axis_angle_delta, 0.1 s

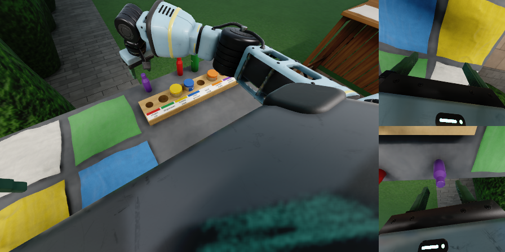R 700 -104 911, 31 7 -95, -22 98 0, 65. L 379 331 984, 0 0 -100, 1 100 0, 110. Base. Head -31 61. Camera 173 -34 1285, 42 -25 -87, -52 -85 0

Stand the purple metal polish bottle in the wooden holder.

right position: -0.1 0.0 -1.8; gripper: 6.2
left position: 0.0 0.0 0.0
base: 0.0 0.0 0.0
